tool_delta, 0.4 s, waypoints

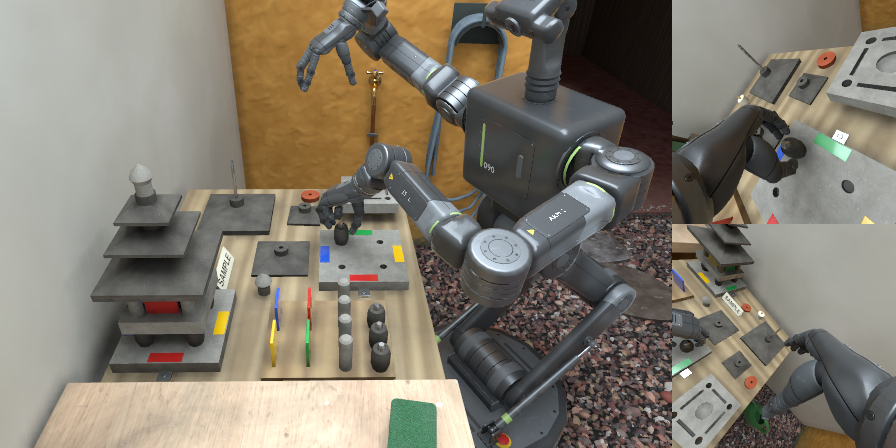R -16 379 1135, 1 100 0, -95 1 -31, 96, tips 15 -12 123, 21 106 124, 4 106 125, -13 107 122, -28 104 102. L 14 636 925, -2 100 0, 87 2 -49, 40, tips 15 -20 124, 24 -75 125, 6 -75 124, -10 -42 58, -22 -41 52. Base. Camera 700, 0 56 83, 100 0 0

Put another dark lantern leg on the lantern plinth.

R500500500t500500500i500500500m500500500r500500500 L458537440500500500504t500503500i500499500m500499501r500501505l501503505 B500500500
